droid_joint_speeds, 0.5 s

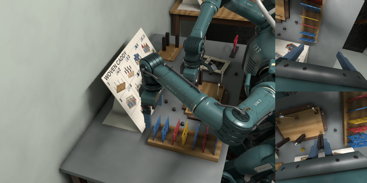R joints 123 -12 -108 84 -54 72 -95, 347 141 142, 1 0 -100, 0 100 0, 18. L joints 130 70 -113 98 105 -103 27, 418 399 215, 0 0 -100, 0 100 0, 110. Torso joints 280. Base. Camera 141 1118 954, 32 -70 -63, -93 -36 -8

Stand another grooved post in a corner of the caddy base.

[-0.15, -0.07, -0.17, 0.04, -0.13, -0.21, 0.06, 1.00, 0.00, 0.00, 0.00, 0.00, 0.00, 0.00, 0.00, 0.00, -0.002, 0.000, 0.000, 0.000]
